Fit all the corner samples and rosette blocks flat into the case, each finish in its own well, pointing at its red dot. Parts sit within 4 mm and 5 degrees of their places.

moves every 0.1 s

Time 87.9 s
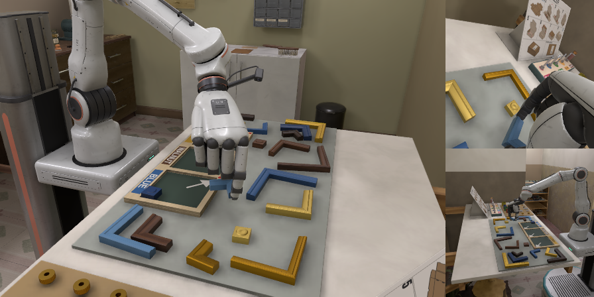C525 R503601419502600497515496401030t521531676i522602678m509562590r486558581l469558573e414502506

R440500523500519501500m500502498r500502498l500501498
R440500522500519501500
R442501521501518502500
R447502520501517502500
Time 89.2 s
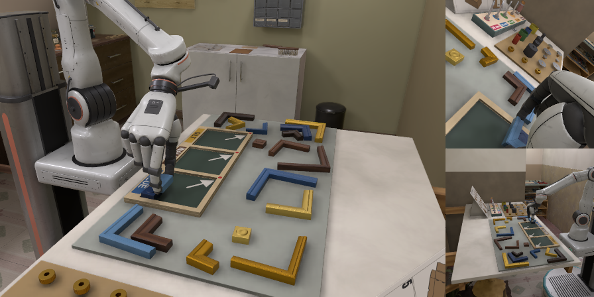C525 R468607432500600497477497403031t521531676i521602678m509564589r485561580l469559572e393501521

R500504501499500501500
R501509502
R501511502498500500500
R501510501
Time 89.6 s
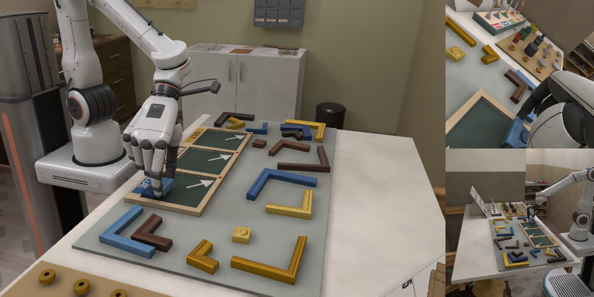C525 R468610432499600495477495403031t521531676i521602678m509564589r485561580l469559572e395501520

R500508500
R500505500
R498502500
R497500499t501512498i501488498
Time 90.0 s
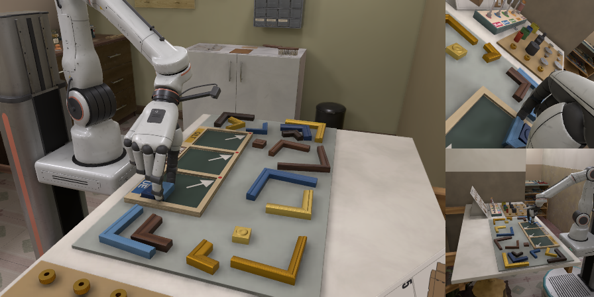C525 R468613432500600494477494403031t521531676i521602678m509564589r485561580l469559572e396501519

R496500498t500504499i500496499
R496500498t500499500i500501500
R497500499499500500500t500499500i500502500
R499501500t500499500i500502500
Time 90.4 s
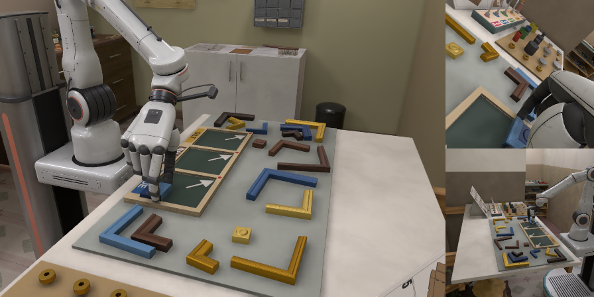C525 R467613431500600494477494403033t521529677i521604678m509564589r485561580l469559572e395501520

R500500501499500501500t500498500i500502500
Rt500495500i500505500m500499502r500499502l500499502
R500500500m500499508r501496505
Ri500502500m500497511r500498508l500499506
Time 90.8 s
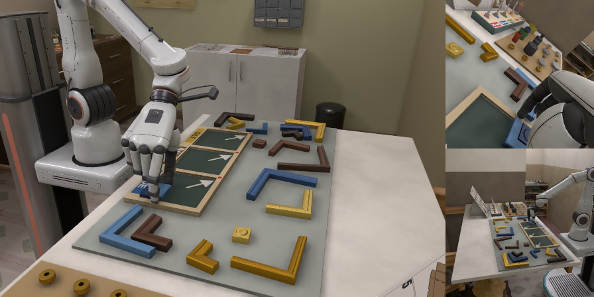C525 R467613431499600493477493403038t521526677i521608678m509563590r486560581l469559573e395501520

Rm500498510r500499506l502496506
Rm500500508r500500504l501498508
R500499500r500500503
R500497500m500501503r500500503l500501504
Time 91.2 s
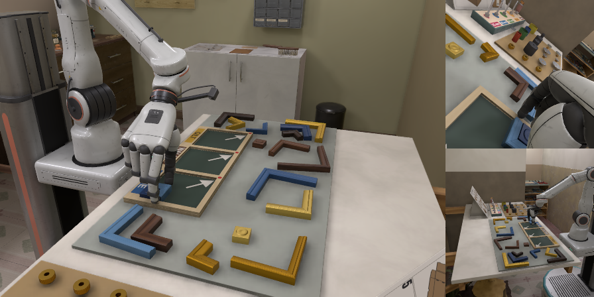C525 R467613431499600493477493403040t521524677i521609678m509562604r486558589l469556582e395501520

R500492500r500500503l501500502
R500485500r500500503l501500502
R501479499t500506500i500495500r500499503
R503476497i500490500
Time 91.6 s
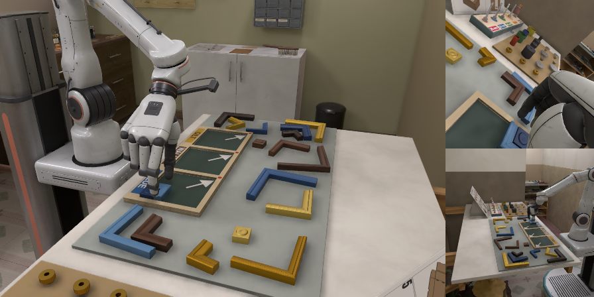C525 R467607431499600493477493403039t521525677i521608678m509562605r486557593l470556585e393501521

R510480491t500506500r500500501
R521486483501501500500t500505500i500496500
R531493475t500504500i500498500
R539497468501500500500t501500500i500500501
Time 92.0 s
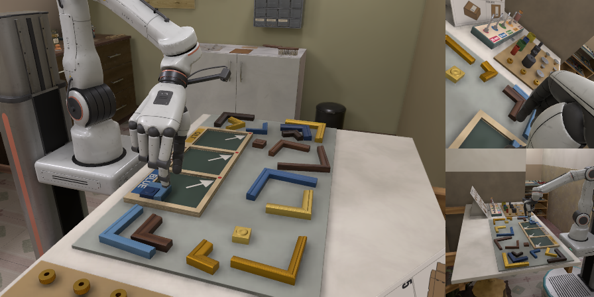C525 R476600424499600494476494403027t521532677i521600678m509562605r486557594l470556585e400501516

R543501465501500499500t501504499i501495499m500500499r500500499l500500499
R545504463t500502500i500498500m500500501r499500500l500499500
R544508464500500499500t500505499i500495499m499500500r500500499l500500499
R545511464t500509498i500491498m500500496r500501496l500500497
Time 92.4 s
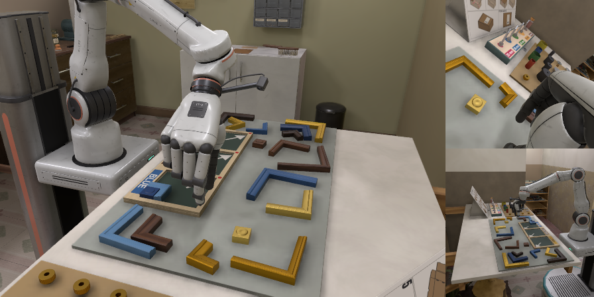C525 R493601411499600496476496403024t522535676i522598678m509562605r486557593l470555585e420504502

R542513467t500499500i500501500m500500501r500500501l501500500
R534512472499501498500i499504501m500500502r500500502
R523508480
R513504489t500498501
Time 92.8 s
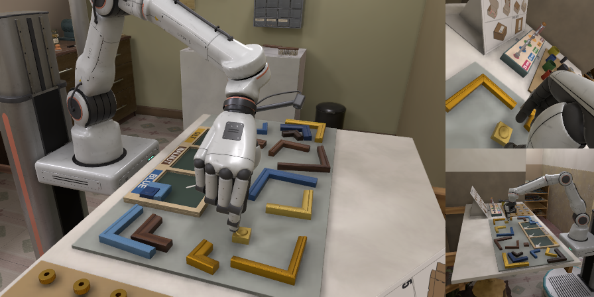C525 R511607396499600497475497403024t522535676i522598678m509561605r486557594l470555584e435512490

R505500496
R501499499
hold
hold
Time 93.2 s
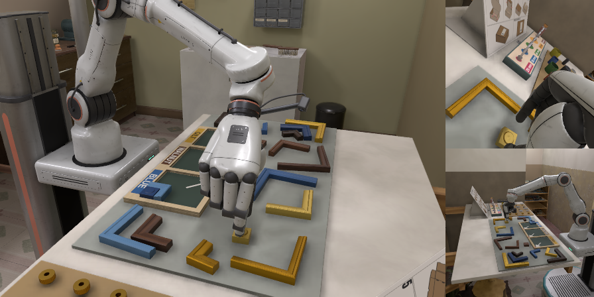C525 R512608395500600496475496403024t521534677i521598678m509561605r486557594l470555584e436513490

R499499501500500500500
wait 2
R499504501
R499509502500499500500
R499512502
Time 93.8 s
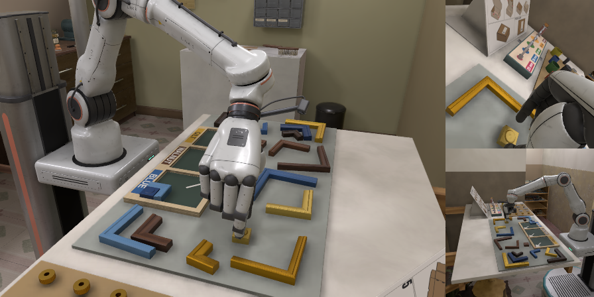C525 R512610395500600496476496403024t522534677i521598678m509561605r486557594l470555584e437513489

R499511501
R499510501
R499507501t500504500i500497500
R499504501t500506500i500494500
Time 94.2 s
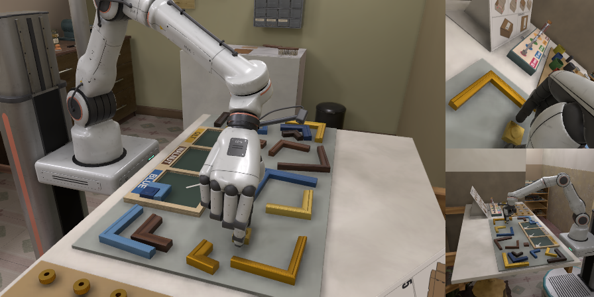C525 R512615396500600496476496403024t522535677i522598678m509561605r486557594l470555584e438514489

R499501500
R499500500t500505500i500494500
Rt500505500i500495500
Rt500503499i500496499
